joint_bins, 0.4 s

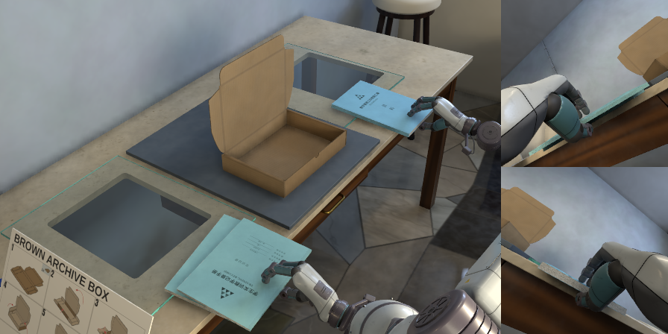R joints 22 59 -26 111 -80 -41 129, 690 -386 15, 89 1 -46, 46 0 89, 23, tips 21 29 153, 30 72 155, 6 72 156. L joints 64 83 -89 112 -72 -72 146, 616 510 16, 89 11 -45, -45 -5 -89, 21, tips 22 -33 153, 30 -75 155, 6 -75 154. Torso joints 402. Base. Camera -13 1313 1102, 53 -61 -59, -78 -63 -4

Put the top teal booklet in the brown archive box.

128 128 128 128 128 128 128 0 130 150 122 127 117 122 128 122 124 128 128 128 128 128 128 128 31 128 128 128 128 133 128 128 133 128 128 128 128 128
